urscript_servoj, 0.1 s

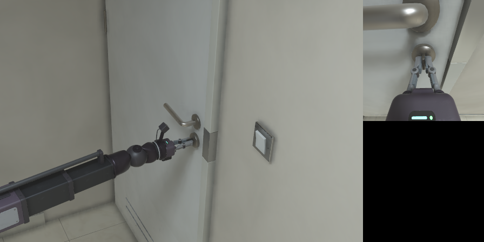R joints -53 130 125 -80 -8 -101, 630 727 1018, 70 71 -2, 71 -70 1, 6. Torso joints 523. Camera 1056 -788 2200, -24 79 -57, 95 31 3
servoj([-0.9244, 0.130, 0.125, -1.3877, -0.1312, -1.7573])
rq_move(234)
set_torso([0.523])

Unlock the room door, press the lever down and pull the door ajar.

servoj([-0.9238, 0.130, 0.125, -1.3945, -0.1307, -1.7506])
rq_move(255)
